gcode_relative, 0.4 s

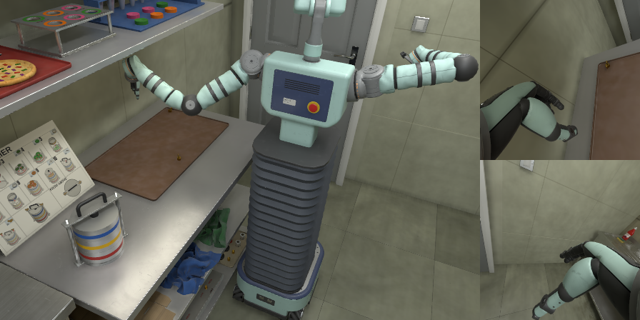R 456 -383 1169, 22 27 -94, 77 -63 0, 81, tips 13 -10 103, 18 89 104, 3 90 105. L -122 752 1084, 2 0 -100, -67 -74 -2, 21, tips 13 -15 105, 13 -62 106, 5 -37 62. Base. Camera -1427 -329 1884, 75 32 -57, 41 -91 4

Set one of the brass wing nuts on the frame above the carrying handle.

T1 G91 G1 X0.3 Y0.1 Z-0.1
T2 G91 G1 X87.0 Y5.4 Z-40.0 A-2.8 B1.9 C7.2 S12.5
T2 M100 (thumb) 0.1 -0.6 -0.9
T2 M100 (index) 0.1 1.7 -0.9
